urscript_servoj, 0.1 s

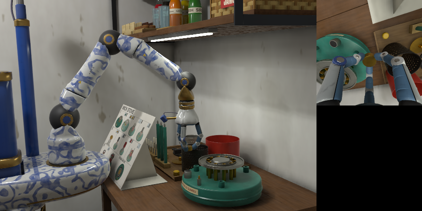R joints 0 29 -29 100 16 55 -79, 493 -173 144, 1 -1 -100, 72 70 0, 26, tips 0 -20 146, 18 11 146, -19 11 145. Torso joints 532. Base. Camera -107 -1376 500, 37 92 -14, 93 -38 -3
servoj([-0.0065, 0.5068, -0.5023, 1.7431, 0.2862, 0.9579, -1.3786])
rq_move(208)
set_thumb([0.000, -0.020, 0.146])
set_index([0.018, 0.011, 0.146])
set_middle([-0.019, 0.011, 0.145])
set_torso([0.532])
set_base([0.000, 0.000, 0.0000])

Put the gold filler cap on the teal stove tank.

servoj([0.0192, 0.5254, -0.5686, 1.7244, 0.3278, 0.9823, -1.1844])
rq_move(235)
set_thumb([0.000, 0.004, 0.132])
set_index([-0.013, -0.008, 0.124])
set_middle([0.011, -0.007, 0.125])
